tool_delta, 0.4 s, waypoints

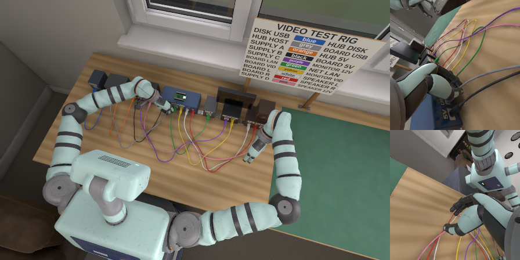R 223 889 247, 0 100 0, -74 0 -67, 30, tips 13 18 104, 20 60 105, 6 61 105. L -155 998 505, 1 100 4, -95 0 30, 2, tips 13 -33 104, 20 -46 105, 5 -48 105. Base. Camera 1792, -1 93 38, 100 1 0

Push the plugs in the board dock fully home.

R500500500500500500501t500500500i500500500m500500500 L491498501500500500498t500498499i499502500m500502499 B500500500
